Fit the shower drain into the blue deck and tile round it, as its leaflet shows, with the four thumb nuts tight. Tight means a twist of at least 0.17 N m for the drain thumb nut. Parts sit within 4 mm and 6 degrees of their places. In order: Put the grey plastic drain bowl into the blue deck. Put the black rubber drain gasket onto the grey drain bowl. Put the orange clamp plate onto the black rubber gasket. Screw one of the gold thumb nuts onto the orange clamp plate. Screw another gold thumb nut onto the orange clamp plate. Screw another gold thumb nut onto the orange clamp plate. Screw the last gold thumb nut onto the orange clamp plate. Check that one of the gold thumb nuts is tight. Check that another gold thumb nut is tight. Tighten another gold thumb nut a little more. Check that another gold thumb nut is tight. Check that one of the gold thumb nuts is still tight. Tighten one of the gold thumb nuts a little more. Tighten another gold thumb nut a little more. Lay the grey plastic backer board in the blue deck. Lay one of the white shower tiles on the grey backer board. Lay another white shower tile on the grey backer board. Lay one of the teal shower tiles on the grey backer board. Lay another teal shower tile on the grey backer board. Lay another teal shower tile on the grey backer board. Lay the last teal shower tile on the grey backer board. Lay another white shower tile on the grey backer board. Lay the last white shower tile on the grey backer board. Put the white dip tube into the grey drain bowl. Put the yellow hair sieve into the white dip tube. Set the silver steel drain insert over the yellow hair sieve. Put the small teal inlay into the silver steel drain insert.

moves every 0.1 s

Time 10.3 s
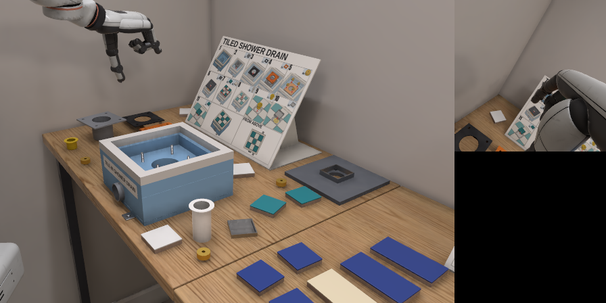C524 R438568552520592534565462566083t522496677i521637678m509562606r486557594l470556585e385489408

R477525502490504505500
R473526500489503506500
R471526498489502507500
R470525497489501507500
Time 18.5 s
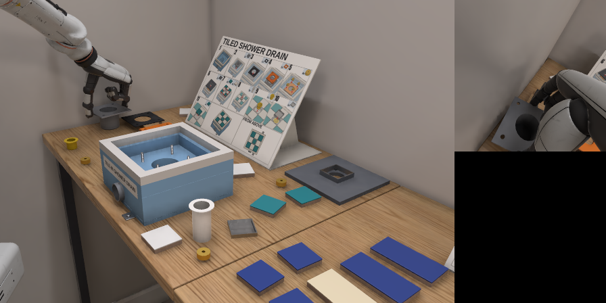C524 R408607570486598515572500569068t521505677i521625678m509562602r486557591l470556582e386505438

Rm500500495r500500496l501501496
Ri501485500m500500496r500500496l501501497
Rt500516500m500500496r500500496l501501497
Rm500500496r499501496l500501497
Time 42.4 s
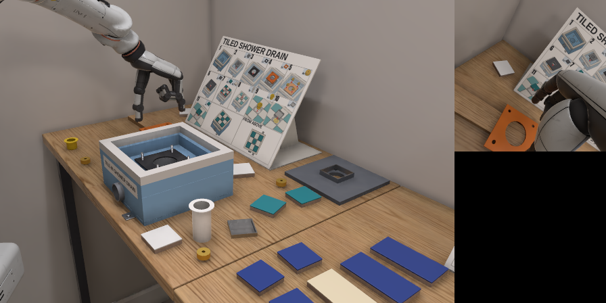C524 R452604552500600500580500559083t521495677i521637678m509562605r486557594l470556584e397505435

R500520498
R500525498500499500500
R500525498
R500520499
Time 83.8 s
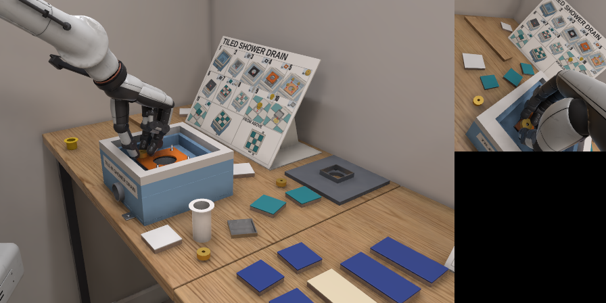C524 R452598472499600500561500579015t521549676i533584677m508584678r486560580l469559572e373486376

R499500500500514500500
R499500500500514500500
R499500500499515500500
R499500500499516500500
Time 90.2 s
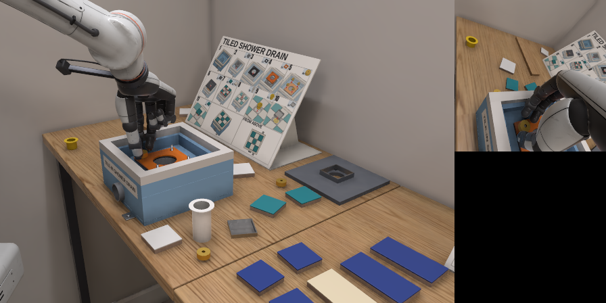C524 R452596472501600500507500600026t521543677i534590678m509590678r486557593l470555584e381485383

R500501499499464501500
R500500499500458501500
R500500499499452501500
R501501499498448502500
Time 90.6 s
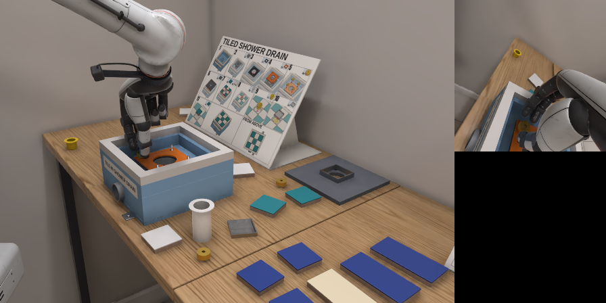C524 R452596472502600501448500585025t521543677i534590678m509588678r486557593l470555584e395487393

R501505499498446502500
R500507500498450502500t501505500i500495500m500498501
R499507500497470502500t501506500i500494500m500497501
R499505500t500506500i500493500m500496501
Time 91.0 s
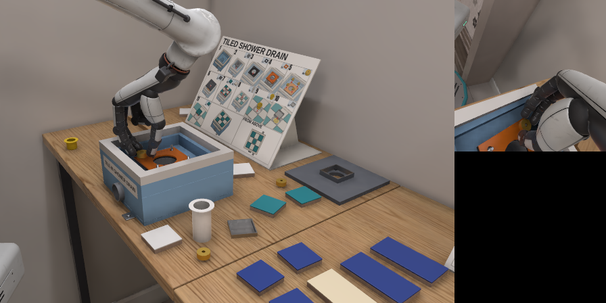C524 R453598472500600502406499535018t521546677i534586679m509585678r486557593l470555584e410494406

Rt500502499i500498499m500500499
Rt501509497i499496498m500497498r499501498l500500498
R500501499499500500500t502516495i499494497m499494497r500500496l500500496
Rt502519494i498491497m499492497r500500496l501501496
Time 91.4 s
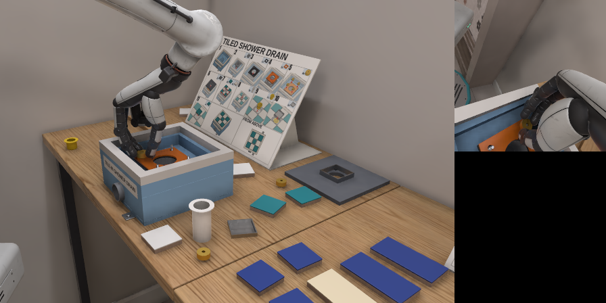C524 R453598472499600500406499534015t521548676i534584678m509584677r486557591l470555583e411495407

R499500499r500500496l501501496
R498500499499506499500m500492497r500500496l501501496
R498500499500525499500r500500496
R498500499500544500500r500501496l500501497
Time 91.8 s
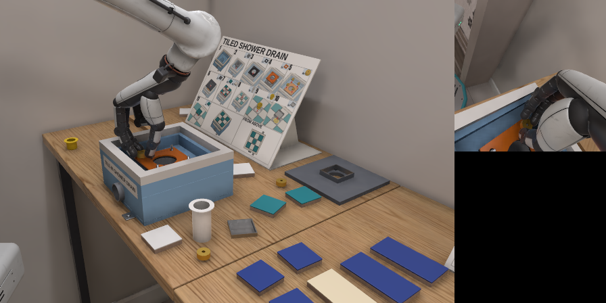C524 R453598472499600500412499548014t521549676i533584678m509583678r486557586l470557578e408493404

R498501499500554500500r500501496l500501497
R498502500499554499500
R498501499498551498500r499501497l500501497
R498500499499547498500
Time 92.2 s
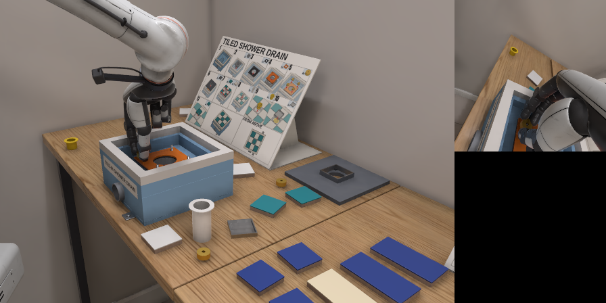C524 R453599472498600500462499593014t522549676i533584678m509583677r486558583l470558575e392487391

R498500499500539498500r499502498l500501498
R498500499501531498500
R498500500500526498500
R498500500500525498500r500502498l500501499
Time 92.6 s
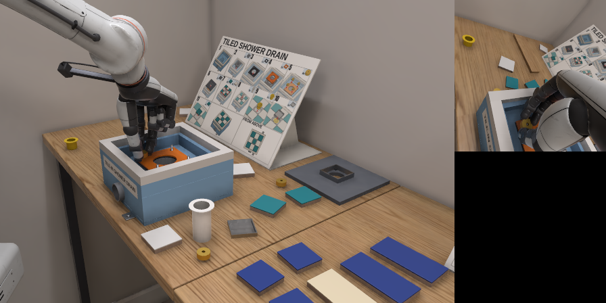C524 R452599472498600500520501598014t521549676i533584678m509583677r486560580l469559573e380485383

R499500500500524499500
R499500499500519499500
R499500500500515499500
R499500500500514499500
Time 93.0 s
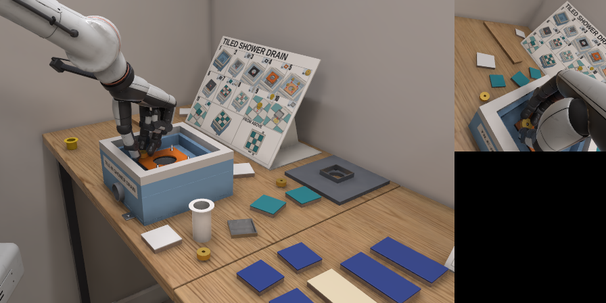C524 R452599472499600500548501588014t522549676i533584678m509584677r486561579l469560572e375485378

R499500500500514499500
R499500500500514499500
R499500500500514500500
R499500500500514500500
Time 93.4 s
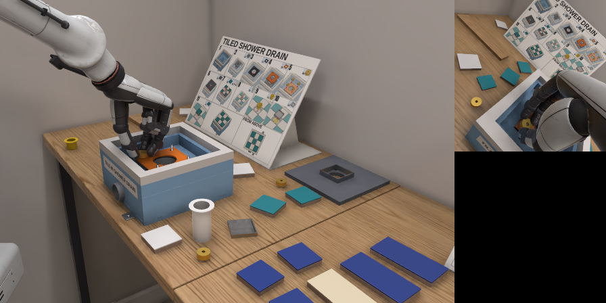C524 R452599472499600500566500576014t522549676i533584678m509584677r486561579l469560572e373486375

R499500500499515500500
R499500500499516500500
R499500500500516500500t501516495m500491496
R499500500500516499500
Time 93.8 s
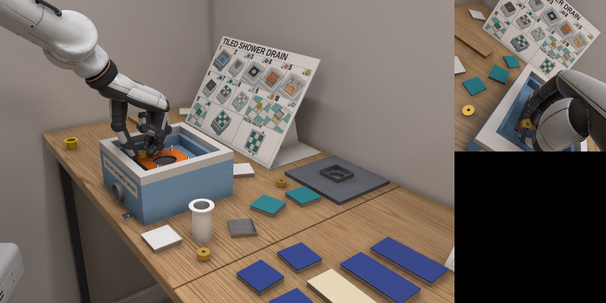C524 R452599472499600500579501561014t521549676i533584678m509584677r486561579l469560572e374486375

R499500501499516499500
R499500501499516500500
R499500500500517500500
R500500500500526500500
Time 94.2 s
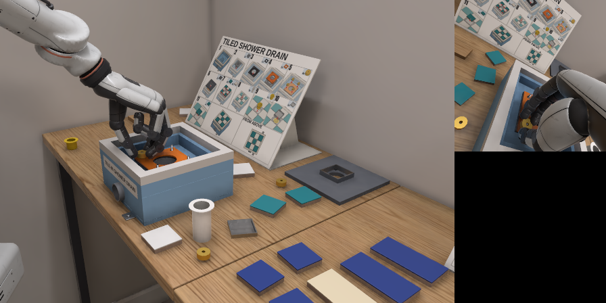C524 R452599472500600500593500537014t521549676i534584678m509584677r486561579l469560572e376485376

R500500501499537500500
R500500501499544500500
R500500501499548500500
R501500501499551501500
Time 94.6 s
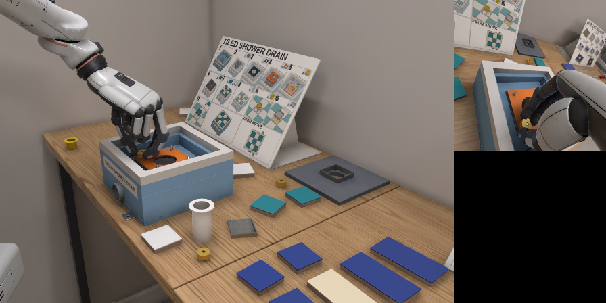C524 R452599472500600501597500476014t522549676i534584678m509584677r486561579l469560572e383486390

R501500501499553501500
R501500500499553501500
R501500500499555501500
R501500499499555501500
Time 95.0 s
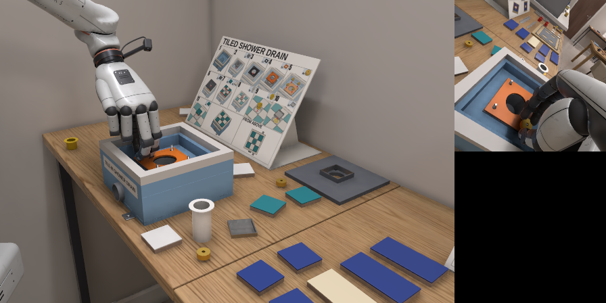C524 R452599472501600501549500413014t520549676i534584678m509584677r486561579l469560572e392491412

R501500499500554501500
R500499499500546501500t502510497i499496499m500494498
R500497499500525502500t502502500i500499500m500499500
R499496500t503500500i500501500m500500499
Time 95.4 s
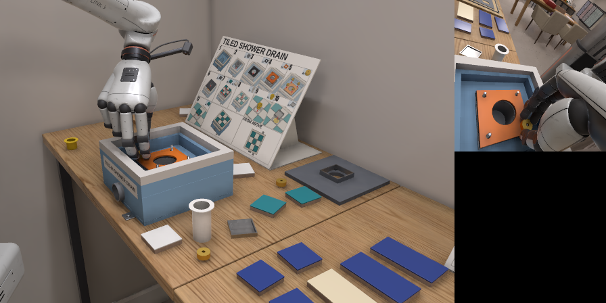C524 R453598472500600500490500401016t518548676i534584678m510585678r486561579l469560572e402498422

R499496500t503499500i500502500m500500499
Rt502499500i500502500m500501499
Rt500498500i500502500m500502500
Rt500497500i500503500m500503500
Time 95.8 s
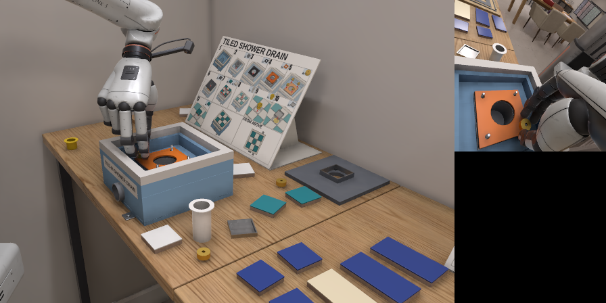C524 R452598473499600500489500401021t520546676i534587678m509588678r486561579l469560572e402498422

hold
Rr500498505l501498505
R500500498t501499500i500501500l500498504
R501500498r500497510l501497508
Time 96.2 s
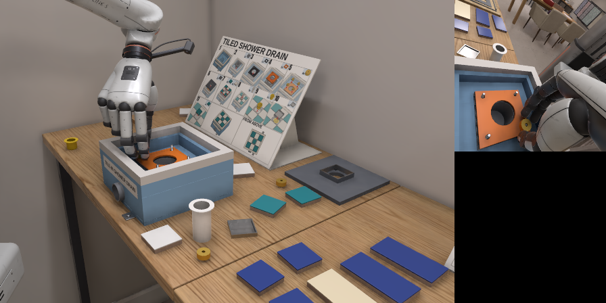C524 R453598472499600500489500401024t520544676i534589678m509589678r486559583l469558575e402498422

Rm499501500l501499504
Rr500500505
Rr500500503l500500502
R499499499t500498500i500502500m500502500r500500503l500500502
R499492499501499499500t500492500i500507500m500507500r500500503l500500502
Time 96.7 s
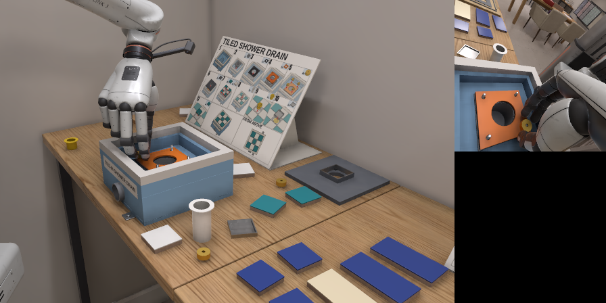C524 R453598472499600500489500401026t521543676i534590678m509591678r486558591l469557581e402498422

R500483498504496499500r500500503l501500502
R505477497509489499500i500505500l501500502
R513476496514482500500r500499501
R528479497510478500500l500499502
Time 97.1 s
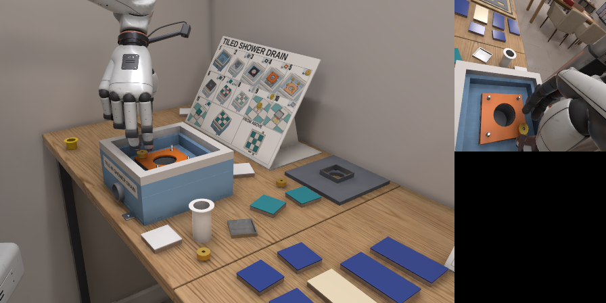C524 R456590472499599513505513401040t521536676i534597678m509597678r486557594l470557583e397492412

R545483499503476500500
R554490501498473499500
R555497501497472498500
R552499501498470497500l501500500
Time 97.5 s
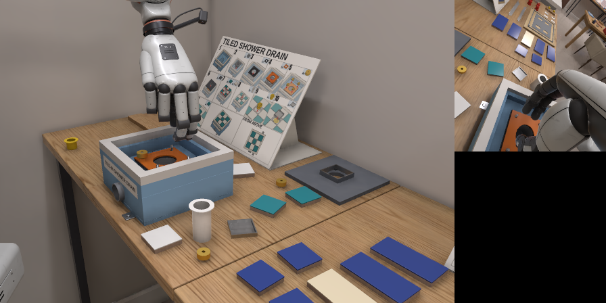C524 R474585473493599513538514409040t521536676i534597678m509597678r486557594l469556584e401493412

R549499501498469497500
R546498501498469496500
R544499501499470496500
R542498501500470496500
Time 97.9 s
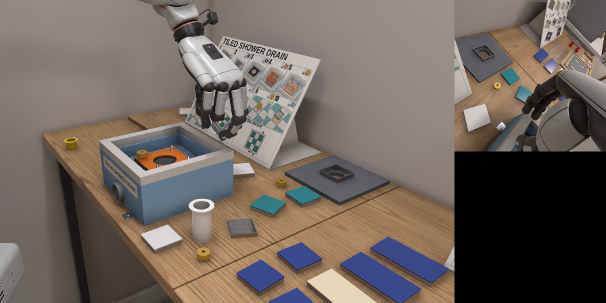C524 R497585474490599505579511440040t521535676i534597678m509597678r486557594l470556584e406494411

R542498501500470496500
R542499501500470495500
R542500501500470495500
R539503500501470495500
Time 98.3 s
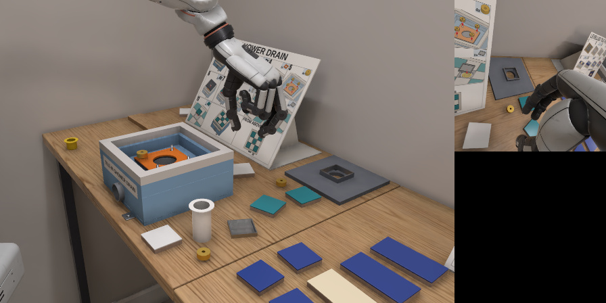C524 R516585475492600500598507481040t521535676i534597678m509597678r486557594l470556584e411495410

R537507500502469496500
R530514500502470496500
R524521500502472496500
R517529500502474496500
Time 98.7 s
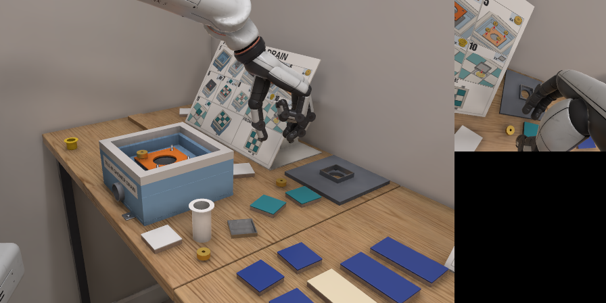C524 R530591475496600497596504527041t521535676i534597678m509597678r486557594l470556584e418498408

R511535499503478497500
R506538499503481497500
R502534498502486498500
R500528499502491499500
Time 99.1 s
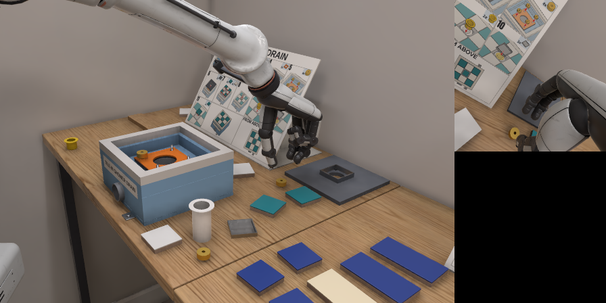C524 R533605475500600498585501552041t521535676i534597678m509597678r486557594l470556584e424502407

R499515499502496499500
hold
hold
hold
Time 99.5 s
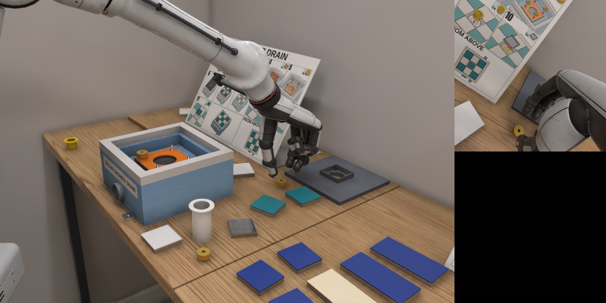C524 R534610475501600500582499557041t521535676i534597678m509597678r486557594l470556584e426502407

R499500500
hold
R498500501
hold
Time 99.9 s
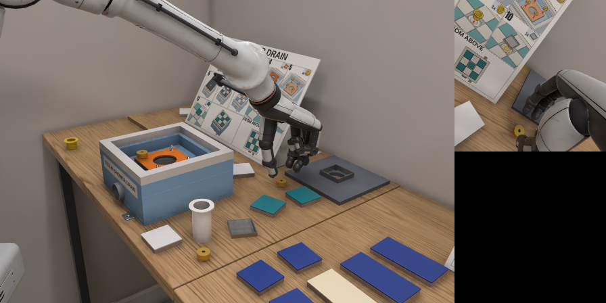C524 R533611475501600500582500557041t521535676i534597678m509597678r486557594l470556584e426503407

R498499501
hold
hold
hold
R497506497
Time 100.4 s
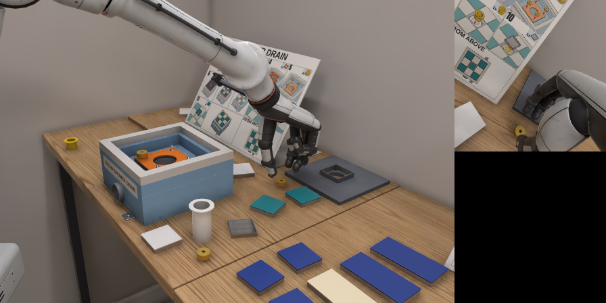C524 R533611476501600500582500557041t521535676i534597678m509597678r486557594l470556584e426503407

R496512495500500501500
R496516496
R498514499
R499510500
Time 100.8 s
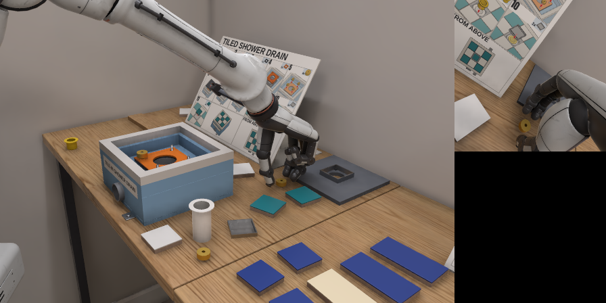C524 R532616474499600500582500557041t521535676i534597678m509597678r486557594l470556584e427504408

hold
hold
Rt500502500i500497500m500498500
Rt500504500i500494500m500495500
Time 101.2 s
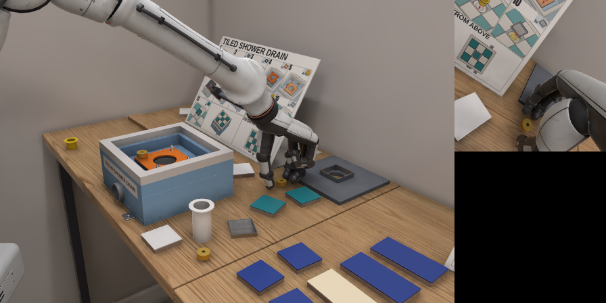C524 R532618475500600500582500557040t521536676i534596678m509597678r486557594l470556584e427504408

hold
Rt500504500i500494500m500495500
Rt500503500i500494500m500495500
Rt500503500i500494500
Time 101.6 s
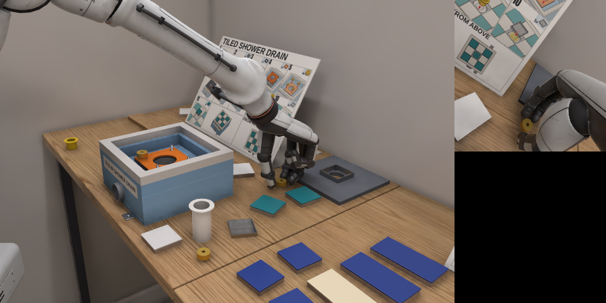C524 R532618475500600500582500557027t521541676i534588678m509590678r486557594l470556584e427504408

Rt500503500i500494500m500495500
Rt500504500i500494500m500495500
Rt500504500i500494500m500495500
Rt500504500i500494499m500495500
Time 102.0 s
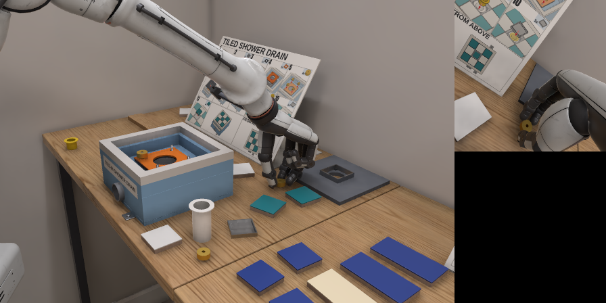C524 R532618475500600500582500557018t521544677i534581679m509584678r486557594l470556584e427504408

Rt500499500i499498499m501500500
Rt501504499i499498499m500499499r500500499l500500499
Rt501509498i499497499m500497498r500500496l500500497
Rt501512497i499495499m500495498l501500496
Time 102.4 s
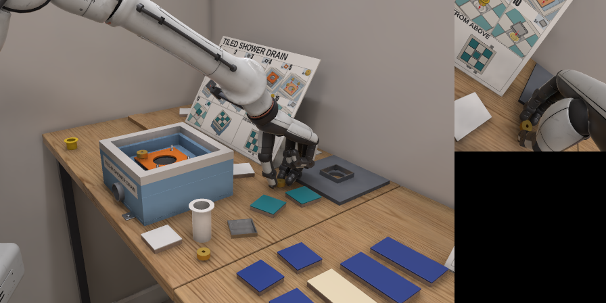C524 R532618475500600500582500557016t521545676i534580678m509584678r486557592l470556582e427504408

Rr500500496l501501496
Rt501511497i499493498m500494498r500500496l501501496
Rr500500496
Rr500501496l500501497
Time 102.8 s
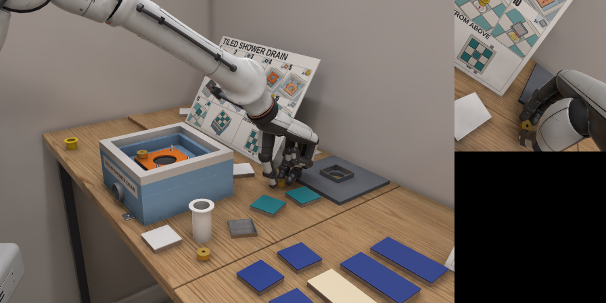C524 R532618475500600500582500557015t521546676i534579678m509584678r486557587l470557578e427504408

Rr500501496l500501497
hold
Rr499501496l500501497
hold
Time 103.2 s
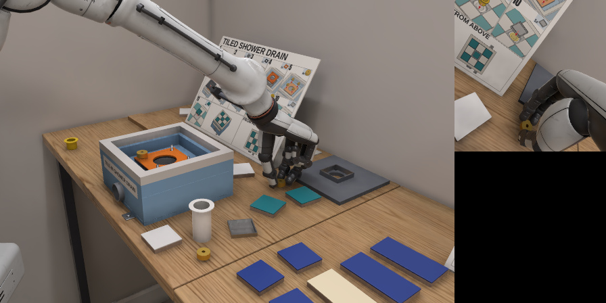C524 R532618475500600500582500557015t521546676i534579678m509584678r486558582l470558574e427504408

hold
R499499499t502511497r500502498l500501498
R499498499
hold
Rr499502499
